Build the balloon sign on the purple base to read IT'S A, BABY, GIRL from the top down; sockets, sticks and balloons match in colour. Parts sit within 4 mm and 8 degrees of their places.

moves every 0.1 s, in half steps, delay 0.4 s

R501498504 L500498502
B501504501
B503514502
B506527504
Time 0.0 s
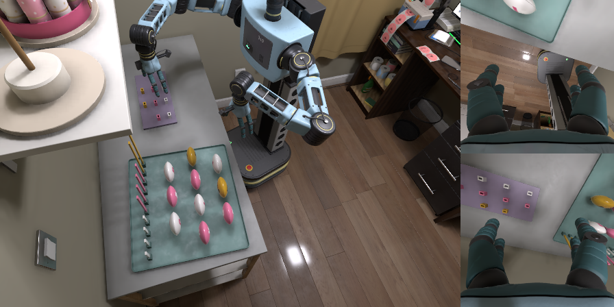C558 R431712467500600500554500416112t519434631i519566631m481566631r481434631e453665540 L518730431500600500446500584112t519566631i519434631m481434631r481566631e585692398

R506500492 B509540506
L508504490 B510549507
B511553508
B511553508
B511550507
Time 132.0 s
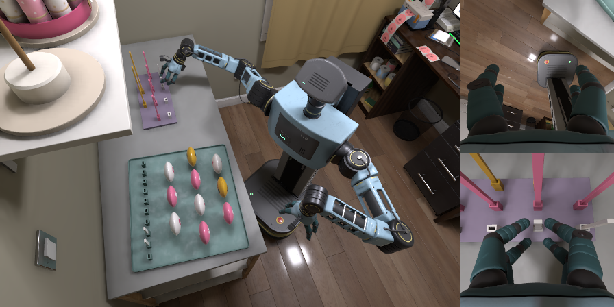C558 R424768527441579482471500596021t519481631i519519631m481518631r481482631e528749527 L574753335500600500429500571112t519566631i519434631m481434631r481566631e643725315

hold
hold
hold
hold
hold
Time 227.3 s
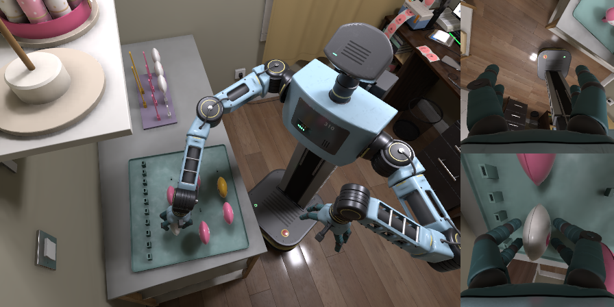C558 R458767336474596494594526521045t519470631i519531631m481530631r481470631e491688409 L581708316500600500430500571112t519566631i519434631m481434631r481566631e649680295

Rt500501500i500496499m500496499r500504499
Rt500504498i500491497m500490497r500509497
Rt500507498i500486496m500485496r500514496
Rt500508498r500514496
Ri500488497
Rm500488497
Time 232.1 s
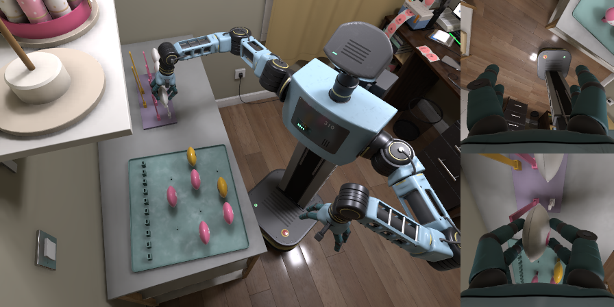C558 R434738474475597493593526527033t519476631i519525631m481525631r481475631e518689507 L580708316500600500430500571112t519566631i519434631m481434631r481566631e649680295

hold
hold
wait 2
R503498505
R502498510
R503500512498498500500
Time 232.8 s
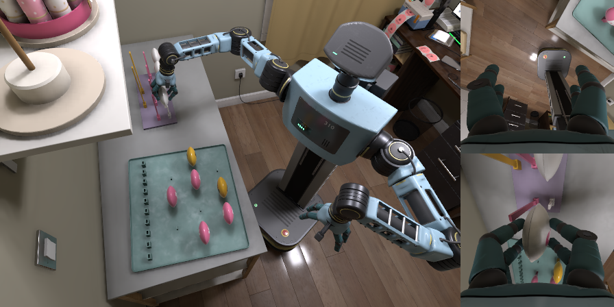C558 R434738473475597493593526527033t519476631i519525631m481525631r481475631e519689507 L580708316500600500430500571112t519566631i519434631m481434631r481566631e649680295

R503500512
R503502512
R503502512
R503504512
R503504512
R504506509i501487496m501486496r501512497
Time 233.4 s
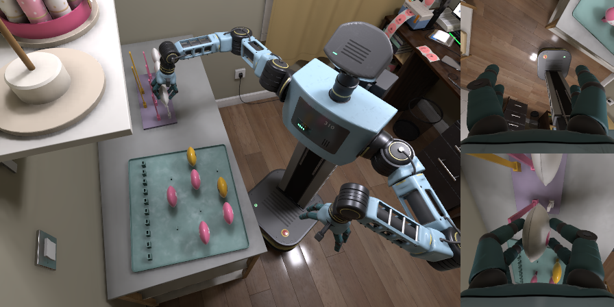C558 R434738475475597492593526528033t519476631i519525631m481525631r481475631e519689507 L580708316500600500430500571112t519566631i519434631m481434631r481566631e649680295

R504508509
R504508507
R503510505
R502510501
R502510500
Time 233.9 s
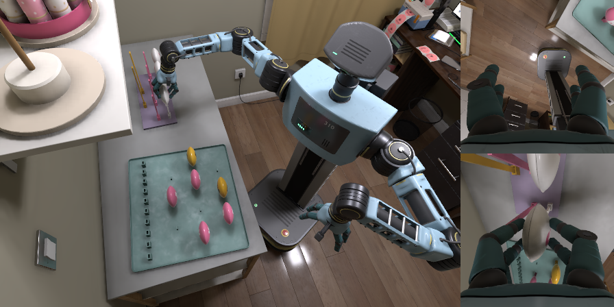C558 R435740478475597492592526528033t519476631i519525631m481525631r481475631e520690507 L580708316500600500430500571112t519566631i519434631m481434631r481566631e649680295

R502510500
R502510500
R502510501
R502510501
R504512499
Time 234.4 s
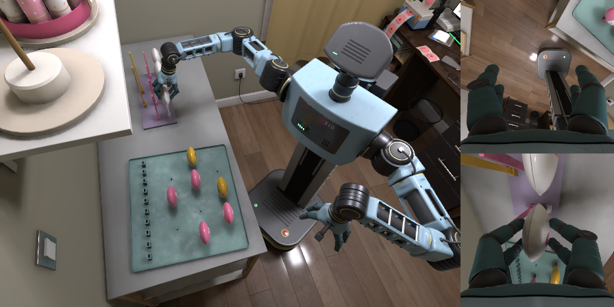C558 R435742478475597492593526528033t519476631i519525631m481525631r481475631e521690508 L580708316500600500430500571112t519566631i519434631m481434631r481566631e649680295

R504512499
R502510500
R502510500
R502510500
R504510499t500505499i501490498m501489497r501510498
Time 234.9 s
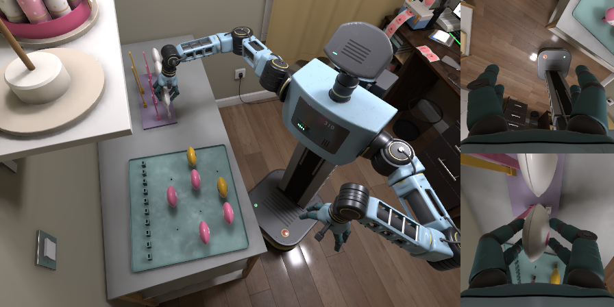C558 R435745478475597492593526528033t519476631i519525631m481525631r481475631e521690508 L580708316500600500430500571112t519566631i519434631m481434631r481566631e649680295

R502506501t500502499i500497499m500496499r500503499
Rt500499500i500501500m500501500r500499500
Rt500497500i500503500m500503500r500497500
Rt500495500i500505500m500505500r500495500
Rt500492500i500507500m500507500r500493500
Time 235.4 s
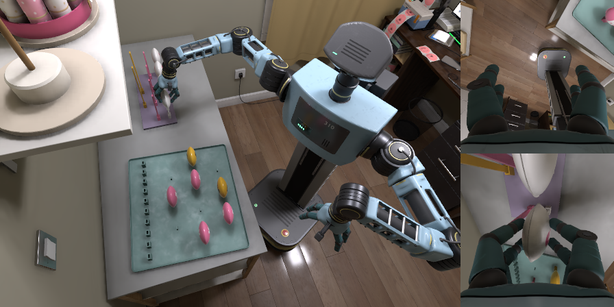C558 R435748478475597492592526528033t519475631i519525631m481525631r481475631e521690507 L580708316500600500430500571112t519566631i519434631m481434631r481566631e649680295

Rt500494500
Rt500497500m500503500r500497500
Ri500501500
hold
hold
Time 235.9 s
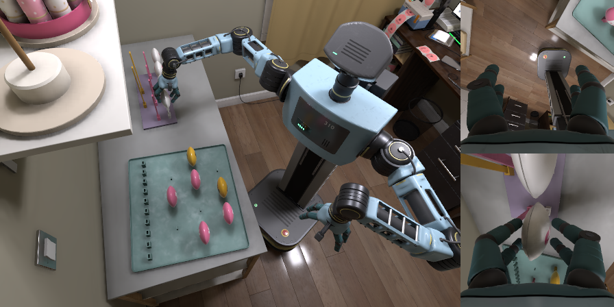C558 R434748478475597492592526528046t519469631i519531631m481531631r481469631e521690508 L580708316500600500430500571112t519566631i519434631m481434631r481566631e649680295

R504486499t500496501i500504500m500504500r500496500
R504474499
R502464500t500497500
R504458499e500502500
R509458485e498504499
R516462467502502500500
R522470441
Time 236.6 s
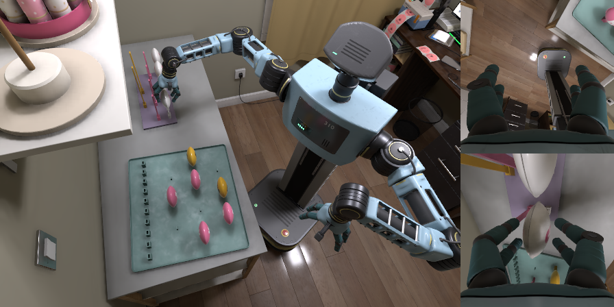C558 R435746478475597492592526528054t519464631i519535631m481535631r481465631e521689508 L580708316500600500430500571112t519566631i519434631m481434631r481566631e649680295

R523478418
R524488397500502498500
R522496383e458486480
R522502373e445486469
R521506369e436482460
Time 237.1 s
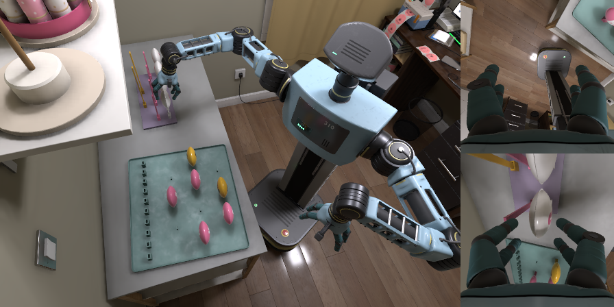C558 R437738473475597493593526527057t519464631i519536631m481536631r481464631e520689508 L580708316500600500430500571112t519566631i519434631m481434631r481566631e649680295

R520510367500502500500e430476452
R520514367
R522514367
R522516367498502499500
R522518367
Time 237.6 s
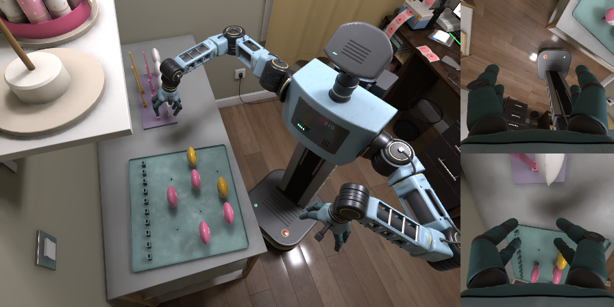C558 R441737448476597493593525526057t519464631i519536631m481536631r481464631e511686503 L580708316500600500430500571112t519566631i519434631m481434631r481566631e649680295

R522520367
R523520369498502500500
R523520369e445476386
R525520368498502500500e454480382
R525520368498502500500e463484379
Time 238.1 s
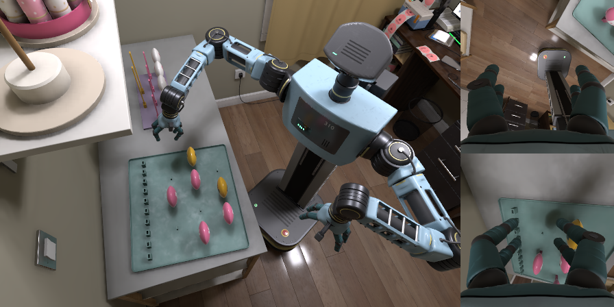C558 R444741418476597494594524525057t519464631i519536631m481536631r481464631e494679488 L580708316500600500430500571112t519566631i519434631m481434631r481566631e649680295

R524520374499502502500e474494381
R522516381497502503500e485494382
R521514396497502503500e494500401
R517510413
R514508441
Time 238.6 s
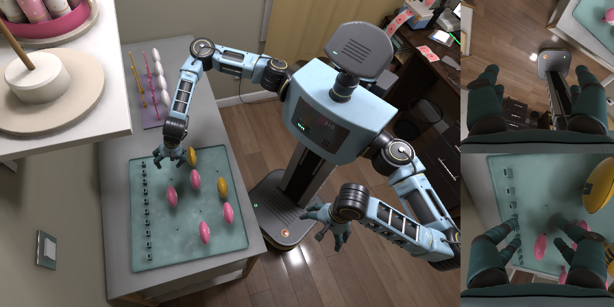C558 R449746389476597495594524523057t519464631i519536631m481536631r481464631e482674463 L580708316500600500430500571112t519566631i519434631m481434631r481566631e649679295

R508504467
R505502486
hold
hold
hold
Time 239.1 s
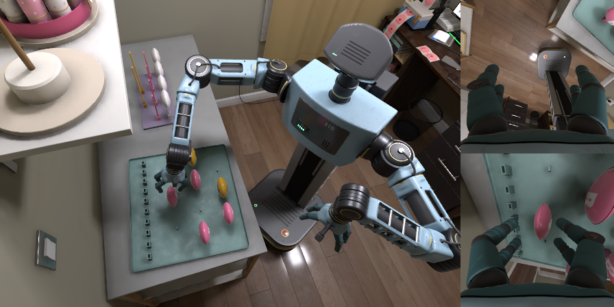C558 R453750366475597494594526521057t519464631i519536631m481536631r481464631e480674442 L581708316500600500430500571112t519566631i519434631m481434631r481566631e649680295

hold
R500498502500502500500
R500504502
R500514502
R499532502
R498552500
R496562501
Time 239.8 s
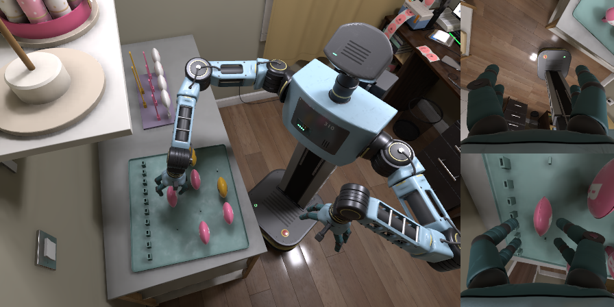C558 R453750364475597494594526521057t519464631i519536631m481536631r481464631e480674440 L581708316500600500430500571112t519566631i519434631m481434631r481566631e649680295

R498564500
R498554500t500502500i500497500m500497500r500503500
R500540500500500502500t500505500i500492499m500492499r500508499
R500524502t500502500i500498500m500498500r500502500
R500510502t500505499i500493499m500493499r500507499
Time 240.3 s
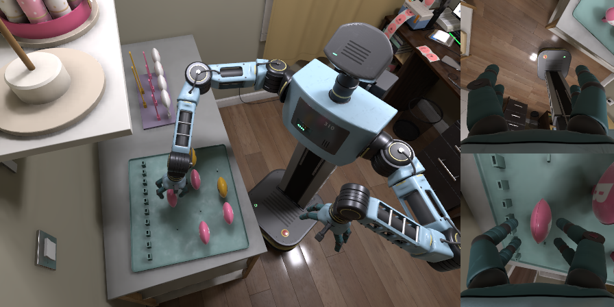C558 R453758364475597494594526521057t519464631i519536631m481536631r481464631e480678438 L581708316500600500430500571112t519566631i519434631m481434631r481566631e649680295

Rt500501500i500501500m500501500r500499500
hold
Rt500504501i500496501m500495501r500504501
Rm500495500
Rt500505500
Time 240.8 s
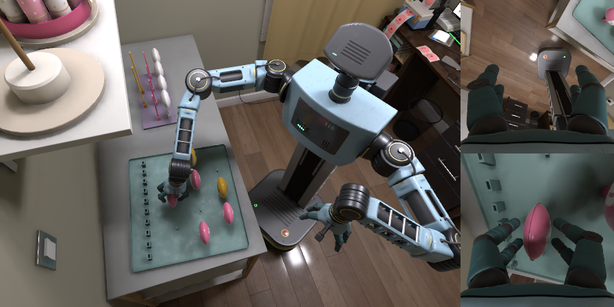C558 R452767364474597495594526521049t519467631i519532631m481532631r481468631e481682435 L581708316500600500430500571112t519566631i519434631m481434631r481566631e649680295

Rt500505500i500495500m500495500r500505500
Rt500505500i500494500m500495500r500506500
Rt500505500m500499500r500503500
Rt500503499i500495499m500495499r500505499
Rt500505498i500490497m500490497r500510497
Rt500508497i500485495m500485495r500514495
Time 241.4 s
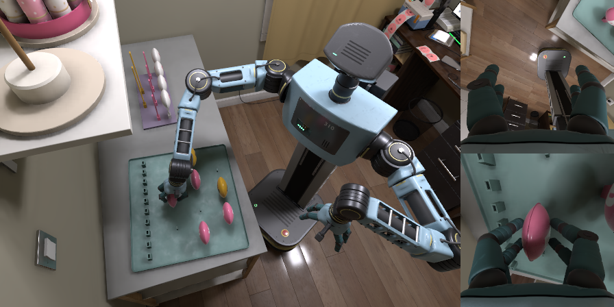C558 R452767364474597495594526521037t519474631i519527631m481527631r481474631e481682435 L581708316500600500430500571112t519566631i519434631m481434631r481566631e649680295

Rm500486496
Ri500487496
Rm500488497r500512497
Rr500511497
hold
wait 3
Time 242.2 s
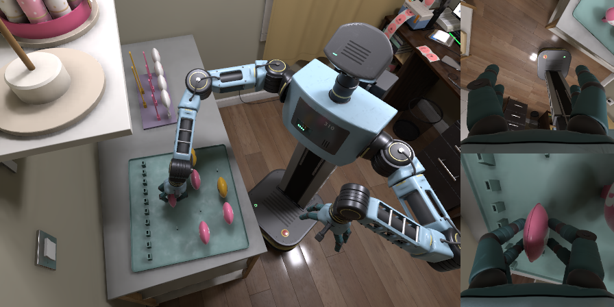C558 R452767364474597495594526521030t519477630i519523630m481523630r481477630e481682435 L581708316500600500430500571112t519566631i519434631m481434631r481566631e649680295

R499500504
hold
hold
R500500502500500500500
hold
hold
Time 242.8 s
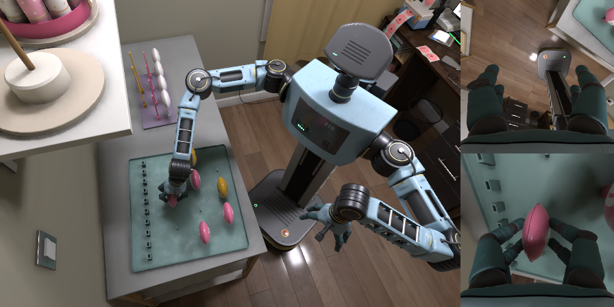C558 R452767364475597495594526521032t519476630i519524631m481525631r481476631e481682436 L581708316500600500430500571112t519566631i519434631m481434631r481566631e649680295

R500490502
R500480502
R500466502
R500460502
R497452511
R494450524
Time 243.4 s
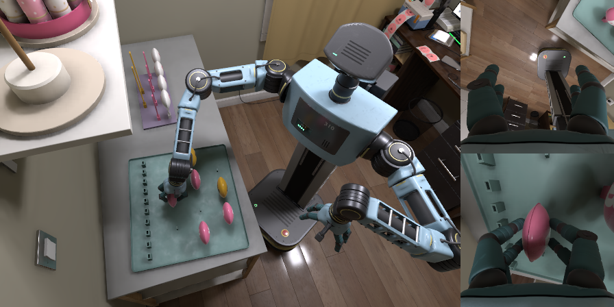C558 R452766364475597495594526521033t519476630i519525631m481525631r481476631e481682436 L581708316500600500430500571112t519566631i519434631m481434631r481566631e649680295

R483446548
R474446570e499472568
R466444593500498500500
R461446607
R459448616501498498500
